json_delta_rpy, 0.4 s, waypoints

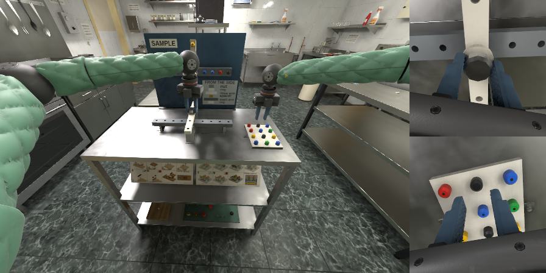R 787 -293 75, 0 0 -100, -3 -100 0, 32. L 771 69 125, -1 0 -100, -30 -96 0, 33. Camera 150 -1 432, 80 1 -61, 1 -100 0

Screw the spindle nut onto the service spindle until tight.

{"right": {"position": {"x": -0.1, "y": -0.4, "z": 0.0}, "rotation": {"roll": -0.1, "pitch": 0.0, "yaw": 0.0}}, "left": {"position": {"x": 0.6, "y": 0.1, "z": 0.4}, "rotation": {"roll": 0.1, "pitch": 0.1, "yaw": -8.8}, "grip": 0.00}}
